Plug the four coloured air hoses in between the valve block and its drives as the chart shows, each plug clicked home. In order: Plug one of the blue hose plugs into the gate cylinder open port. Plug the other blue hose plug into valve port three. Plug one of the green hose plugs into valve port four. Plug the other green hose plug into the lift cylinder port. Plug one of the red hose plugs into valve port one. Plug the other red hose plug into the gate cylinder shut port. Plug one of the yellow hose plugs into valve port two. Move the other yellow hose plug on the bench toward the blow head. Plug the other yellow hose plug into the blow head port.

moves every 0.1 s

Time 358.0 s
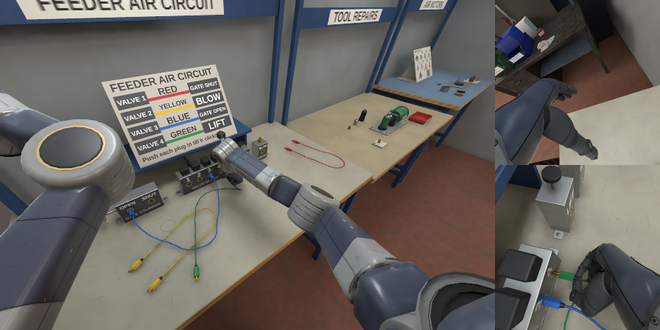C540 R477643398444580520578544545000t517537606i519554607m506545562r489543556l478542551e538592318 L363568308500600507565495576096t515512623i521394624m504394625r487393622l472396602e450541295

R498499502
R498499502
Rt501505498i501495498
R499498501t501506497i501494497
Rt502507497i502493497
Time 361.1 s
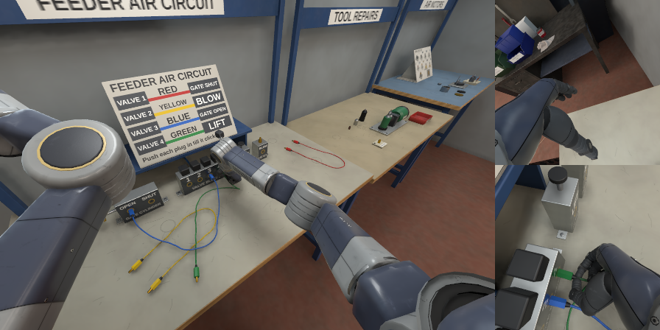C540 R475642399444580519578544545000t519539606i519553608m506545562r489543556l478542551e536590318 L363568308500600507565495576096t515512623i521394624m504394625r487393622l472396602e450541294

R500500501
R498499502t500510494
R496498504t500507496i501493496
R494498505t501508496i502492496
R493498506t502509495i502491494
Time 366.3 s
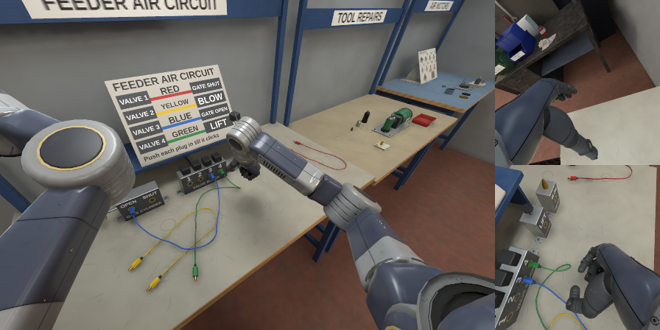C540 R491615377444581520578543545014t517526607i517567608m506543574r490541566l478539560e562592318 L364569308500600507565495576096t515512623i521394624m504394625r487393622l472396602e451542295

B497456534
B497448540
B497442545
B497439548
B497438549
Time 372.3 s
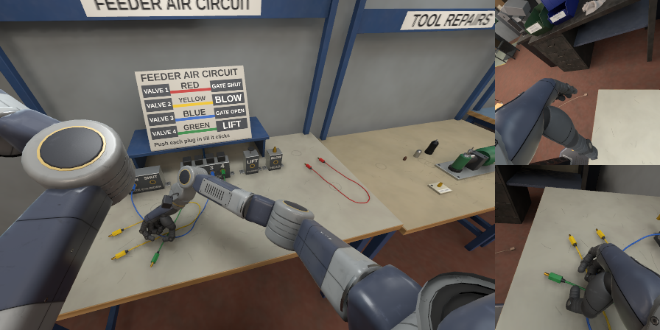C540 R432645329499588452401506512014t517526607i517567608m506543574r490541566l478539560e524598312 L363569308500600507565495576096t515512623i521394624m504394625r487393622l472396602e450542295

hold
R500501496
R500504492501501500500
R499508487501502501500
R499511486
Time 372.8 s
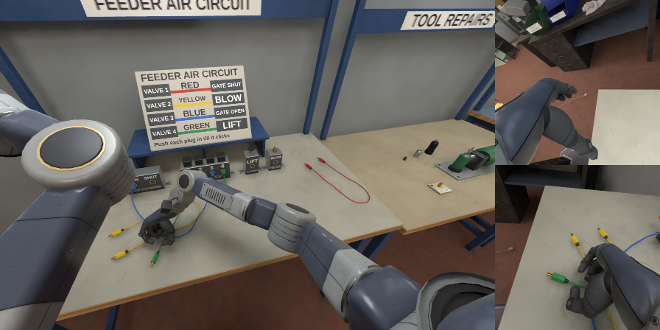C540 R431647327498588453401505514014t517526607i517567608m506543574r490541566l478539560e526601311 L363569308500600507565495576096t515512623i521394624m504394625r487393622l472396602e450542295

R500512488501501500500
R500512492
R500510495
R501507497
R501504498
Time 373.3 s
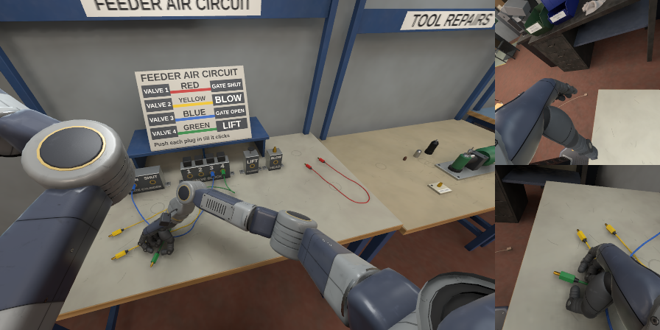C540 R430653323497589454401505515014t517526607i518567607m506543574r490541566l478539560e527604310 L363569308500600507565495576096t515512623i521394624m504394625r487393622l472396602e450542295

R502503498
Ri499501502
Ri499501502
Rt501504500i500498502
Rt500505500i500496501
R502504498t500505500
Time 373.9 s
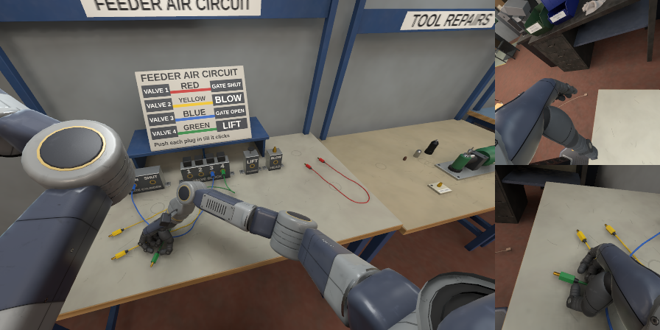C540 R430653323496589454401504515009t517530607i518564607m506543574r490541566l478539560e527604310 L363569308500600507565495576096t515512623i521394624m504394625r487393622l472396602e450542295

Rt500503500i500495501
hold
Rt500502500i500496501
Rt500502500i500496501
Rt500502500i500496501
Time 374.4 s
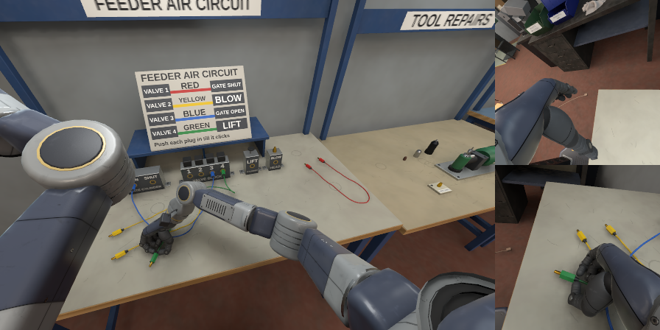C540 R430653323497589454401504515002t517534607i518558607m506543574r490541566l478539560e527604310 L363569308500600507565495576096t515512623i521394624m504394625r487393622l472396602e450542295

Rt500503500i500496501
Rt500503500i500496501
Rt500503500i500496501
Rt500501499i500498499
Rt501505497i501495497m500500498r500500498l501500498
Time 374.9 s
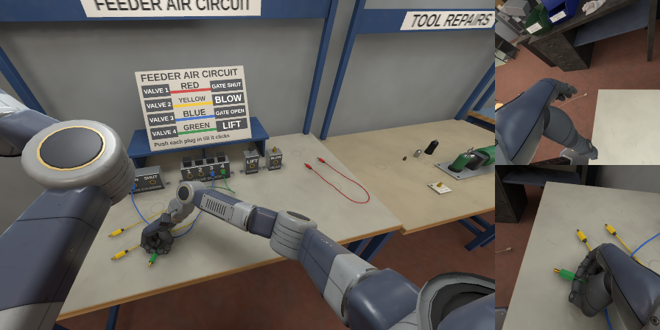C540 R430653323497589454401504515000t518536606i519555607m506543574r490541566l478539559e527604310 L363569308500600507565495576096t515512623i521394624m504394625r487393622l472396602e450542295

Rt501509495i502491495m500500497r500500497
Rt501510495m500500497r500500497l501500497
Ri501492496m500500497r500500497
Rm500500497r500500497l501500498
Rm500500497r500500497l500500498
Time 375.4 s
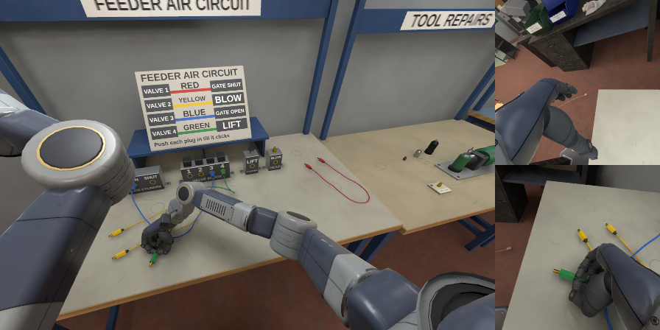C540 R430653323497589454401504515000t518537605i519553606m507543569r490540561l479539555e527604310 L363569308500600507565495576096t515512623i521394624m504394625r487393622l472396602e450542295

Rm500500497r500500497l500500498
hold
Rm500500497r500501497l500501498
hold
hold
Rm500501498r500501499l500501498
hold
hold
Rm500501499r499501499
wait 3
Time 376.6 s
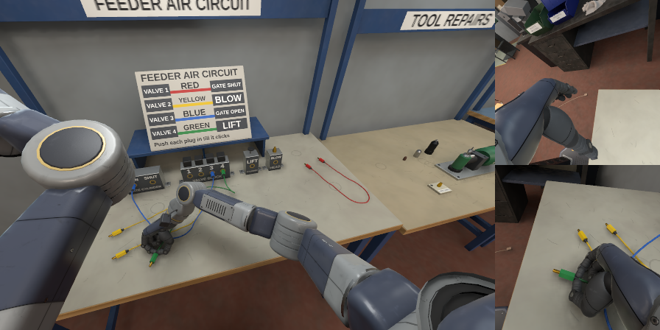C540 R430653323497589454401505515000t518537605i519553606m507545563r490543556l478541551e527604310 L363569308500600507565495576096t515512623i521394624m504394625r487393622l472396602e450542295

R503497499
R504489500
R504477502t500508497i501493497e505490508
R505466503500501500500t500505498i501496498r500501499
R510458507500504499500t500504499i500496499
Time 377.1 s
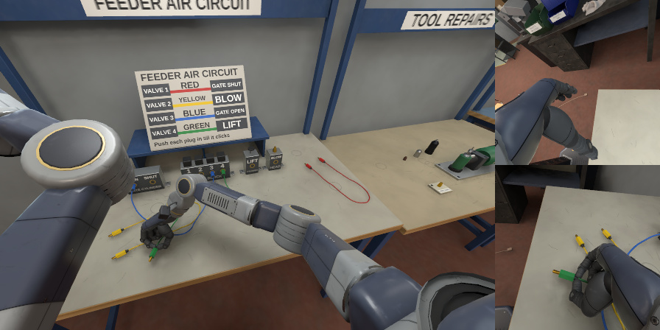C540 R432644324497589454401505516000t518537606i519553607m507545563r490543556l478541551e530601312 L363568308500600507565495576096t515512623i521394624m504394625r487393622l472396602e450541295

R514456511499508498500i501496498
R518469514499513497500t501505498i501495498
R519484514499517497500t501507497i501494497
R519495515499518496500t501508496i501493496e522498504
R519499515499518496500t501509495i502492495
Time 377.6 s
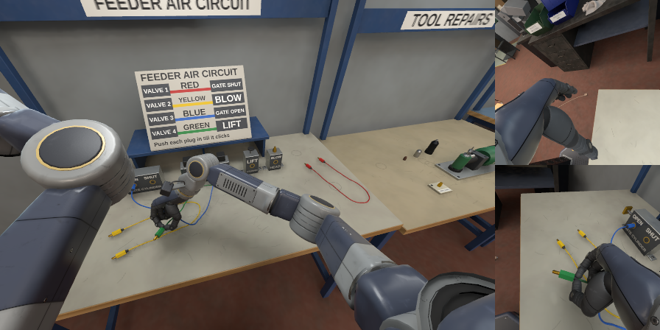C540 R440631332490588454409511540000t517537606i519553608m507545563r490543556l478541551e541598316 L363568308500600507565495576096t515512623i521394624m504394625r487393622l472396602e450541295

R519500514498518496500t501507496i502493496
R518501513498518496500t500505498i500495498
R518501514498518496500t501504498
R519501514498518496500
R519501514497518497500
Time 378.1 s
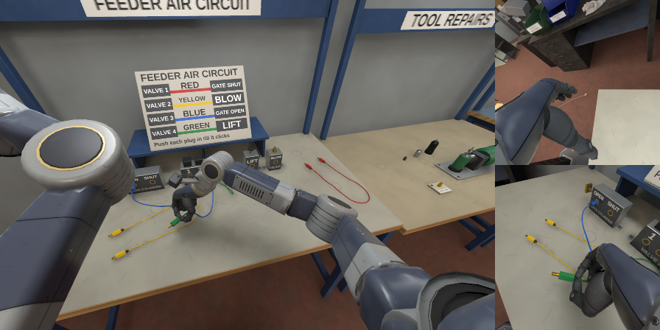C540 R450631340481588456429519568000t517537607i519553608m507545563r490543556l478541551e550599316 L363568308500600507565495576096t515512623i521394624m504394625r487393622l472396602e450541295

R519501514497518497500e513498500
R519500514497518497500
R518500514497518497500
R518501514497518497500
R518501514497518497500
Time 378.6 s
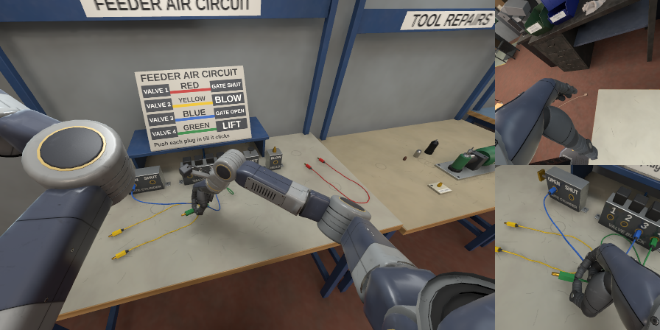C540 R459632348470586459458526587000t517537606i519553608m507545563r490543556l478541551e557599315 L363569308500600507565495576096t515512623i521394624m504394625r487393622l472396602e450542295

R519501514496518498500
R519500514496518498500
R519500514496519498500e507498500
R518500514497519499500e507498500
R518501514497518499500e506499499
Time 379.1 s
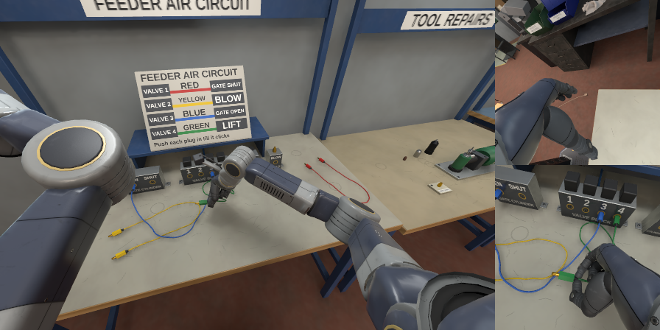C540 R469633357459585466491534594000t517537606i519553608m507545563r490543556l478541551e561599314 L363569308500600507565495576096t515512623i521394624m504394625r487393622l472396602e450542295

R518501513496518499500e504500499
R519501513496518499500e504500499
R518500514496518500500e504500499
R518500514496518501500e503501499
R518501513496518501500e503501499
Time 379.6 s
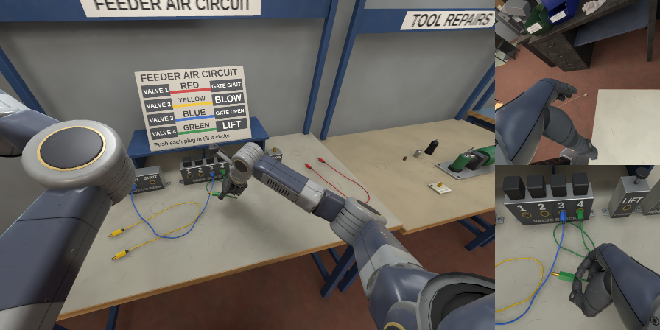C540 R479633365449582475523541588000t517537606i519553608m507545563r490543556l478541551e564600313 L363569308500600507565495576096t515512623i521394624m504394625r487393622l472396602e450542295

R518501513496518500500
R518500513496518501500
R518500513496518502500
R518501513496519502500
R518501513496519501500
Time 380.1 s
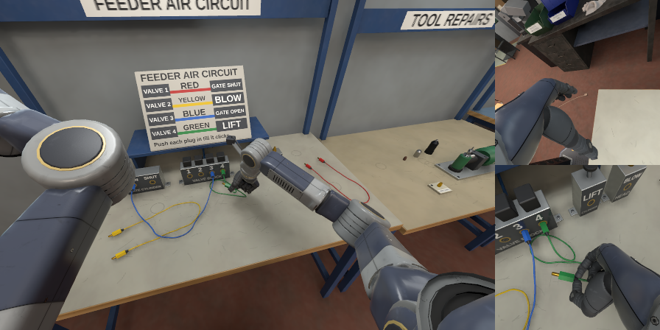C540 R488634373440579488550549572000t517537606i519553608m507545563r490543556l478541551e566600313 L363568308500600507565495576096t515512623i521394624m504394625r487393622l472396602e450542295

R518501513497518502500e502498501
R518501513497518503500
R518501513497518503500
R517500512497518503500
R517500512498518503500
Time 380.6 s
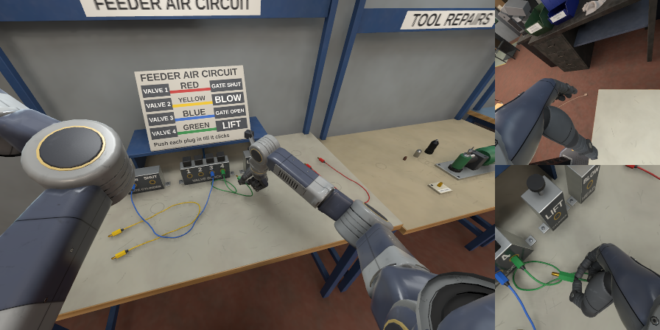C540 R498634381435576505568556547000t517537606i519553608m507545563r490543556l478541551e567600312 L363568308499600507565495576096t515512623i521394624m504394625r487393622l472396602e449541295

R517501513498518503500
R518501513498519503500
R517501512498518503500
R516503512499517503500e499497502
R513508514499515503500
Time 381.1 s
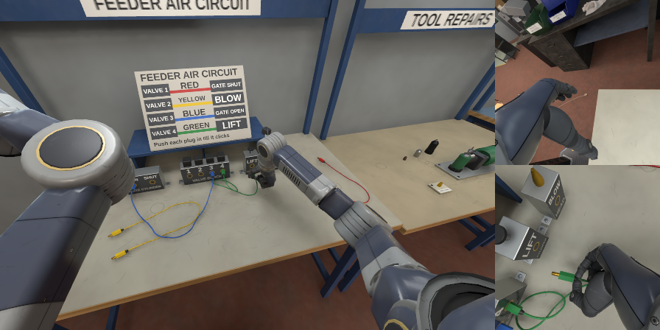C540 R507635390435572525576562520000t517537606i519553608m507545563r490543556l478541551e567601312 L363568308500600507565495576096t515512623i521394624m504394625r487393622l472396602e449541295

R510513515499513503500
R506515513500509502500
R504513510500506501500
R502507505500504501500
hold
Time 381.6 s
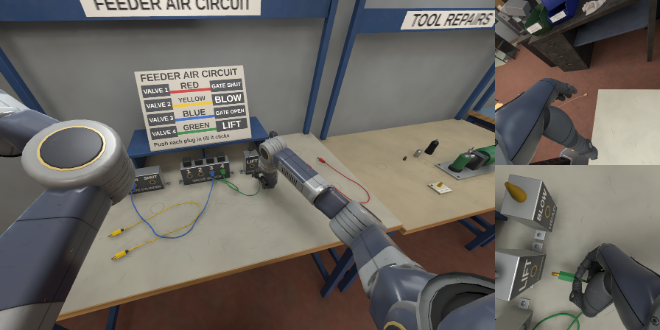C540 R511642397437570534576565507000t517537606i519553608m507545563r490543556l478541551e564601312 L363569308500600507565495576096t515512623i521394624m504394625r487393622l472396602e450542295

hold
hold
R499500502499499499500
R497500507497498499500
R495499510495498499500
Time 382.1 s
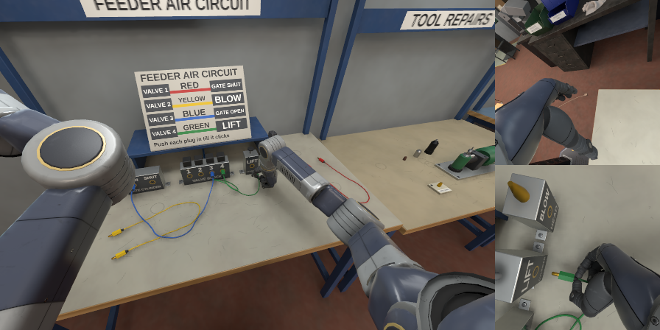C540 R510642398437571532576564507000t517537606i519553608m507545563r490543556l478541551e562600314 L363568308499600507565495576096t515512623i521394624m504394625r487393622l472396602e449542295

R494498511495498499500
R495498509497498499500
R497498507
R499499505
R500499504
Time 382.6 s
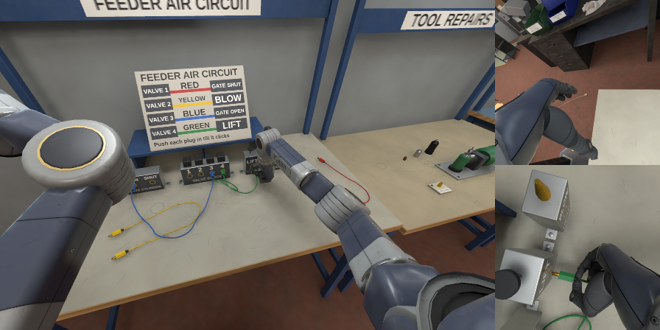C540 R508642403438573527577564505000t517537606i519553608m507545563r490543556l478541551e554593318 L363569308500600507565495576096t515512623i521394624m504394625r487393622l472396602e450542295

R499499503
R499499503
R499499503
R499498503
Rt501506497i501494497
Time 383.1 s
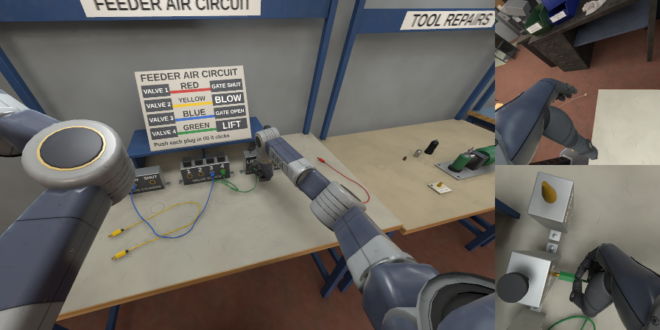C540 R508642406438574527577564505000t517537606i519553608m507545563r490543556l478541551e552591319 L363568308499600507565495576096t515512623i521394624m504394625r487393622l472396602e450542295

Rt502507497i502493496
Rt502508496i502492495
Rt502509496i501491495
R499498501t501510495i500490494
Rt502510495
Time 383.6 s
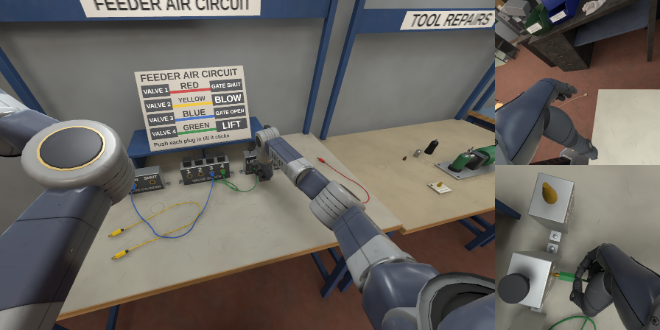C540 R507642406438573527577564505000t516538606i519553608m507545563r490543556l478541551e551591319 L363568308499600507565495576096t515512623i521394624m504394625r487393622l472396602e449542295

hold
R498498502
R498498504
R498497505
R497496507
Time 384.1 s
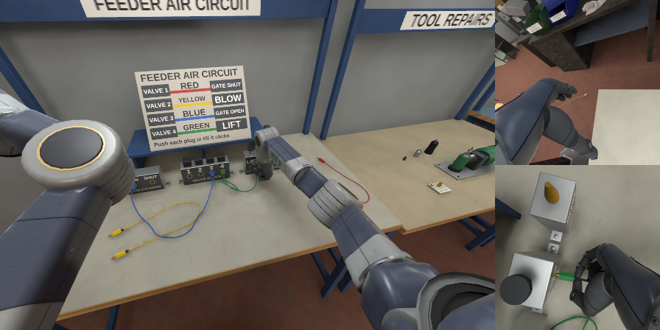C539 R507643407438574526577563505000t517538606i520553608m507545563r490543556l478541551e550590320 L363568308499600507565495576096t515512623i521394624m504394625r487393622l472396602e449542295

R496496509
R496496510
R496495511
R497497509
hold
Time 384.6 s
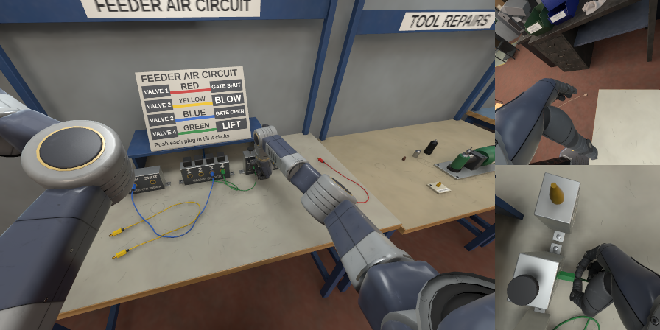C539 R506643409438574526577563504000t517538606i520553607m507545563r490543556l478541551e546588322 L363568309499600507565495576096t515512623i521394624m504394625r487393622l472396602e449542296

hold
hold
R499496504
R500496500
R500498496
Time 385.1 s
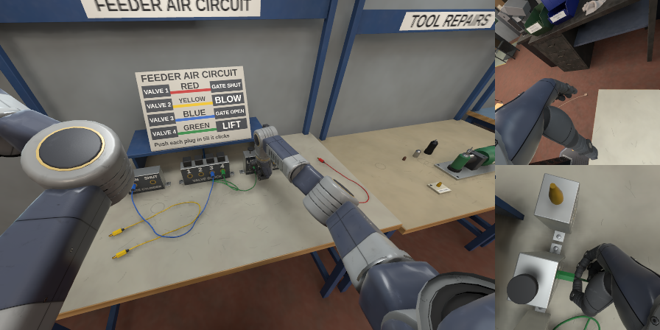C539 R507642408438574527577563505000t517538606i520553608m507545563r490543556l478541551e548589321 L363569309500600507565495576096t515512623i521394624m504394625r487393622l472396602e449542296

R501498492
R501498492
Rt501509495i500491494
Rt501510495i501490494
R501498495
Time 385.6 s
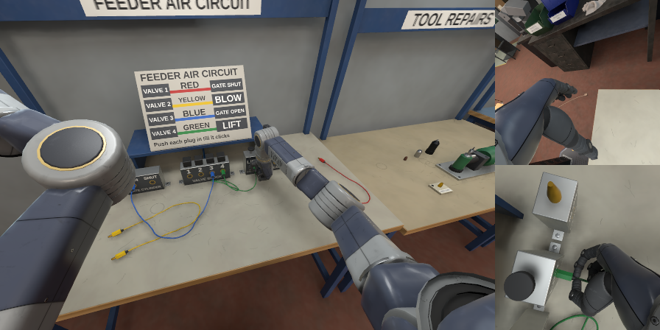C540 R507642406438573527577564505000t518538606i521553608m507545563r490543556l478541551e551591319 L363568308500600507565495576096t515512623i521394624m504394625r487393622l472396602e450541294

hold
R501499499t500504497i501497497m500500502r500499502l500499501
R500499501t498495499i499508499m500499506r500498506l501498505
R500499501t498488501i498515500m500497508r500499506l501497506
Rt499488502i498514500m500499508r500498507l501499506
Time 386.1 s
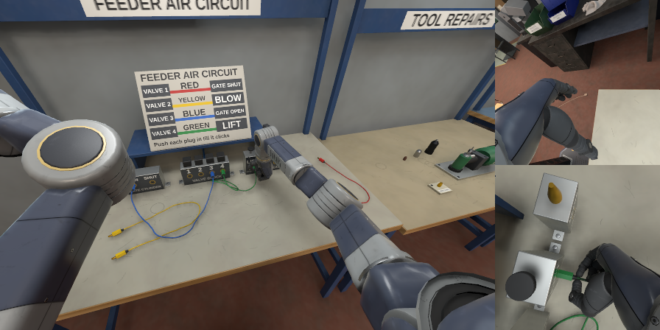C540 R507642407438573527577564505003t517534606i518560607m507543568r490541561l479539555e550590320 L363568308499600507565495576096t515512623i521394624m504394625r487393622l472396602e450541295

Ri499508501r500499505
Rt500497500m500501503r500499503l500501503
R501495496t500500499
R502490492r500500501l500500501
R503484487e514500499
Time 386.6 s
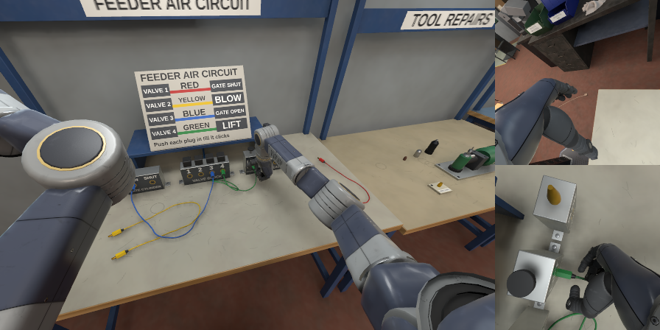C540 R507640406438573527577564505014t517527606i517568608m507544574r490540566l478539560e552591319 L363569308500600507565495576096t515512623i521394624m504394625r487393622l472396602e450542295

R505478483
R507472476
R508469470
R508469468
R508471468
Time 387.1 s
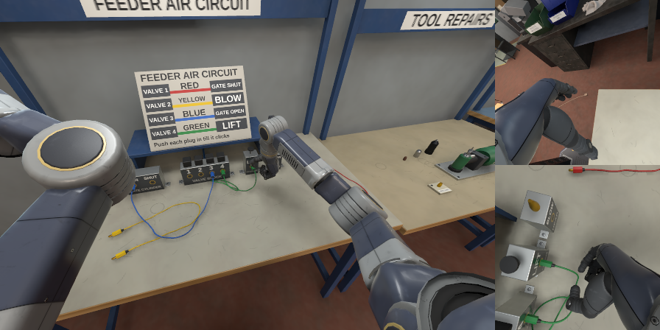C540 R510626393438573527577563505014t517527606i517568608m507544574r490540566l478539560e564594316 L363569308500600507565495576096t515512623i521394624m504394625r487393622l472396602e450542295

R507475471e516500496
R505480475
R504484481
R503488486
R502494492
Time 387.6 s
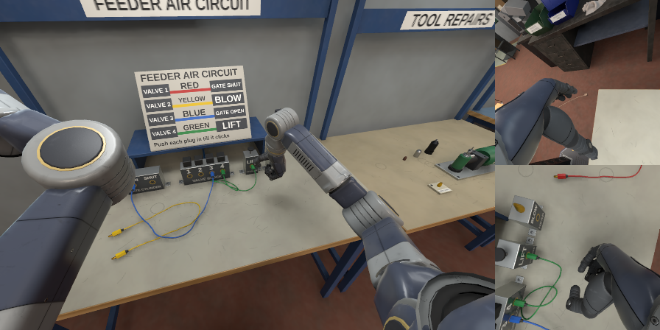C540 R513616381438573527577563505014t517527606i517568608m507544574r490540566l478539560e571595314 L363569308500600507565495576096t515512623i521394624m504394625r487393622l472396602e449542295

hold
hold
R500499499
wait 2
B502501497
B509502490
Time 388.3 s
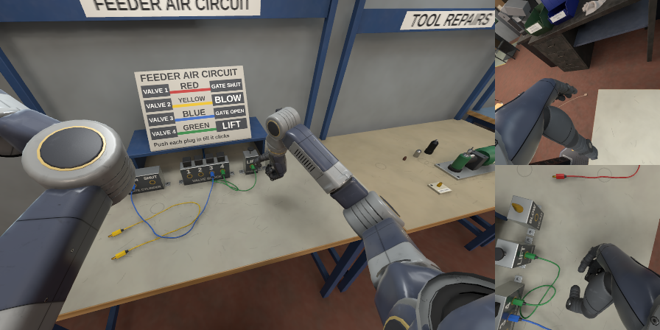C540 R513615380438573527577564505014t517527606i517568608m507544574r490540566l478539560e571595314 L363568308499600507565495576096t515512623i521394624m504394625r487393622l472396602e449542295

B519503479
B529503467
B537504458
B543505452
B547505447
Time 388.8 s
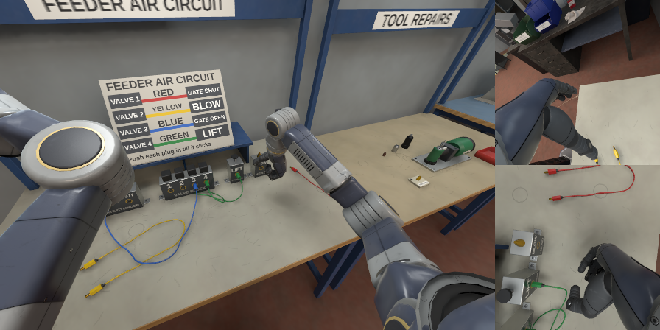C540 R513615381438573527577563505014t517527606i517568608m507544574r490540566l478539560e571595314 L363569309500600507565495576096t515512623i521394624m504394625r487393622l472396602e449542295

B549505444
B548505445
B545505449
B540505454
B533504462
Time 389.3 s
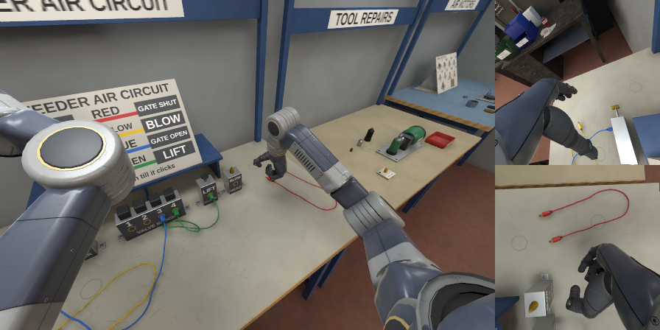C540 R513615380438573527577564505014t517527606i517568608m507544574r490540566l478539560e571595313 L363569308500600506565495576096t515512623i521394624m504394625r487393622l472396602e450541294

B525503471
B515502482
B506501493
hold
hold
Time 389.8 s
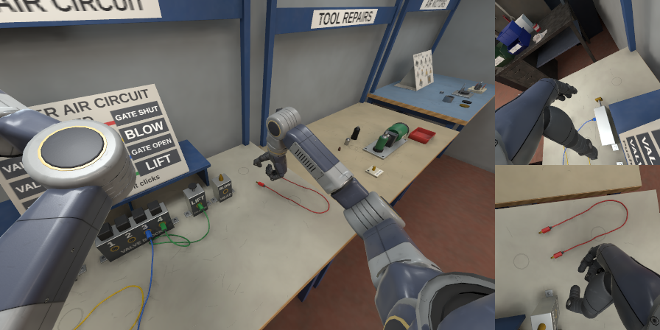C540 R513615380437573527577564505014t517527606i517568608m507544574r490540566l478539560e571595313 L363568307499600507565495576096t515512623i521394624m504394625r487393622l472396602e450541294

hold
hold
hold
hold
hold
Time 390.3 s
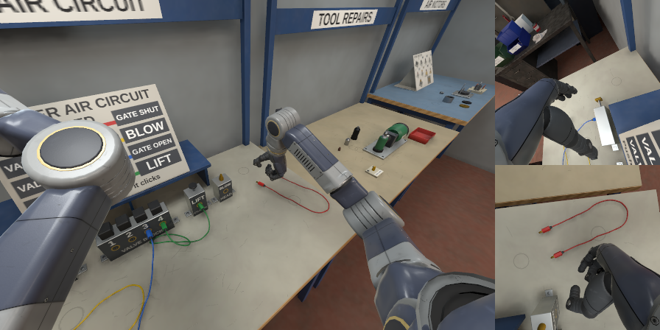C540 R513615380438573527577564505014t517527606i517568608m507544574r490540566l478539560e571595313 L363569308500600506565495576096t515512623i521394624m504394625r487393622l472396602e449542295

hold
R501501500500497498500
R502503502501494496500
R503504504502492494500
R504504505502490492500 L500500499
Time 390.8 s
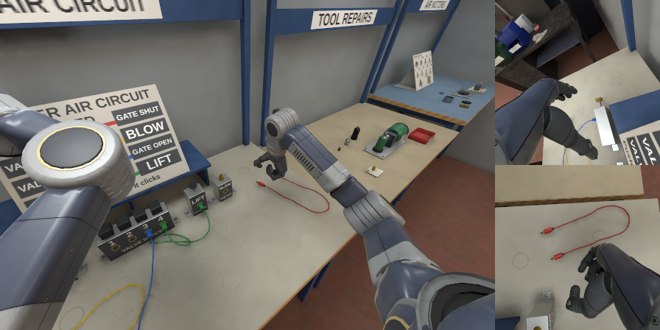C540 R514617381440576523580559512014t517527606i517568608m507544574r490540566l478539560e571594314 L363569308499600507565495576096t515512623i521394624m504394625r487393622l472396602e449542295

R504505505503487491500
R504506506503486490500
R505506506504486490500
R504506506505486491500
R505506506506487491500
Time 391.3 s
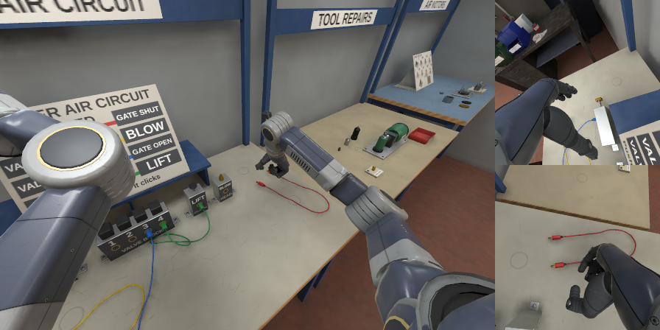C540 R517621385450585514583543537014t517527606i517568608m507544574r490540566l478539560e572591315 L363569308500600507565495576096t515512623i521394624m504394625r487393622l472396602e449542295

R505506505506487491500e506496499
R505506505506486492500
R505506505506486492500
R504510505507486492500
R504514505507487493500
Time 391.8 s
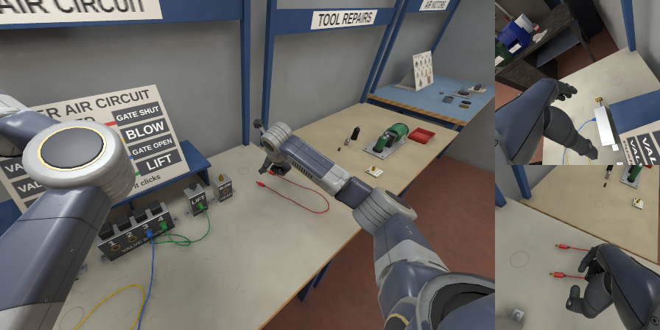C540 R520625388461591512575524562014t517527606i517568608m507544574r490540566l478539560e576592313 L363569308500600507565495576096t515512623i521394624m504394625r487393622l472396602e449542295

R505521504507487494500
R505528504508487495500
R504531503507489495500e508513490
R503529502506491496500e505511492
R502524502505494498500e503510493
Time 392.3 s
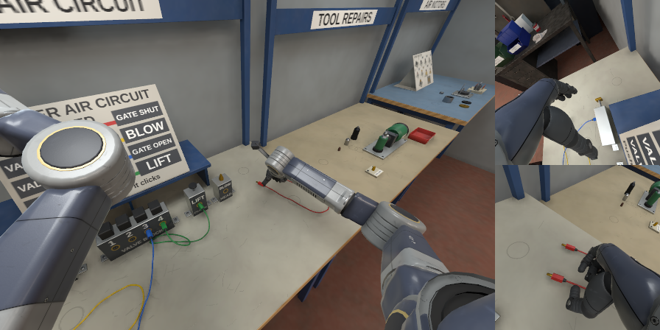C540 R522640391467593515561508579014t517527606i517568608m507544574r490540566l478539560e580598308 L363569308499600507565495576096t515512623i521394624m504394625r487393622l472396602e449542295

R502518501503496499500
R501509500
R500502499501499500500
hold
hold
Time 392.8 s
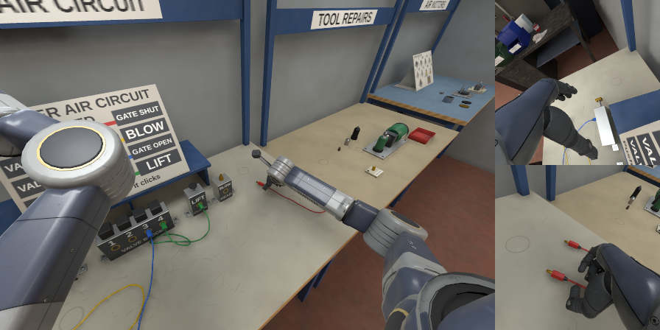C540 R523645392467593517557505582014t517527606i517568608m507544574r490540566l478539560e581600306 L363568308499600507565495576096t515512623i521394624m504394625r487393622l472396602e449542295

R499502501500501500500
R497506504
R494510506500501499500
R493512506500502499500
R494512504
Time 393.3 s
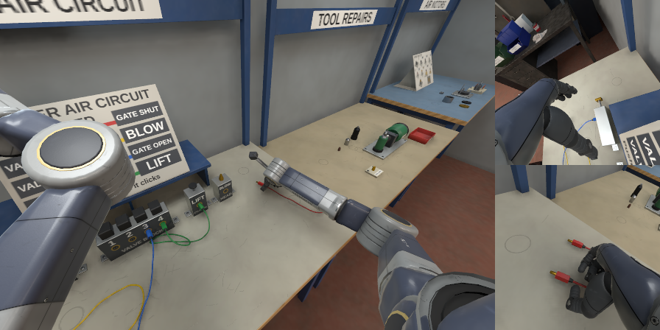C540 R521649394469593517559505580014t517527606i517568608m507544574r490540566l478539560e577601308 L363568308499600507565495576096t515512623i521394624m504394625r487393622l472396602e449542295

R496511502
R498508501
R499506500
R499504499
R499503499499500500500
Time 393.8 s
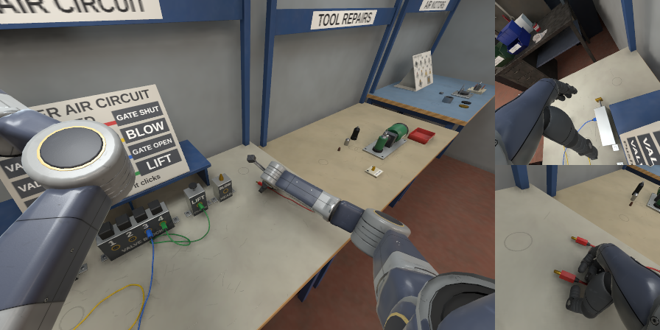C539 R519653396469593518560504580014t517527606i518567607m507544574r490540566l478539560e575603308 L363568308499600507565495576096t515512623i521394624m504394625r487393622l472396602e449542295

hold
hold
Rt500504500i500498502
Rt500505500i500497501
Ri500496501
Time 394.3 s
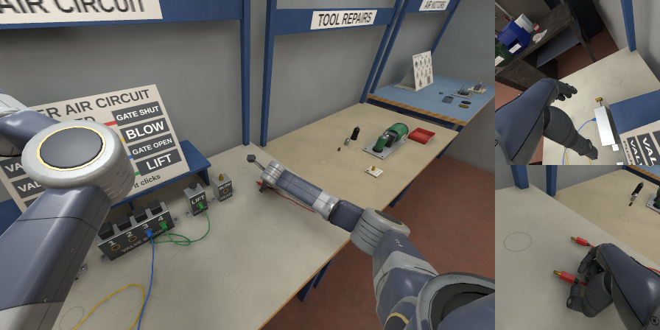C539 R520653396469593518560504580010t517530606i518565607m507544574r490540566l478539560e575602308 L363569308499600507565495576096t515512623i521394624m504394625r487393622l472396602e449542295

Ri500496501
Rt500502500i500496501
Ri500496501
Rt500502500i500496501
Rt500503500i500496501
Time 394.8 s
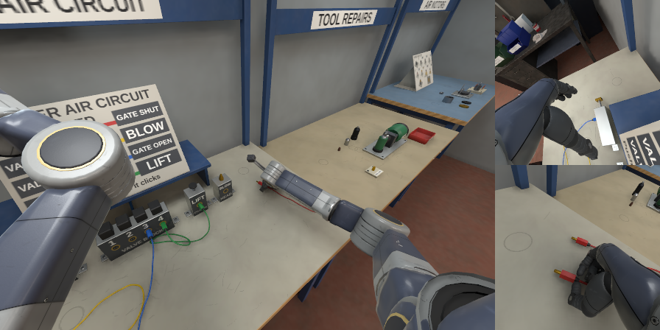C540 R520653396469593518560504580003t517533606i518559607m507544574r490540566l478539560e575602308 L363569308499600507565495576096t515512623i521394624m504394625r487393622l472396602e449542295

Ri500496501
Rt500503500i500496501
Rt500503500i500496501
Ri500496500
Rt501502499i501497499r500500499l501500499
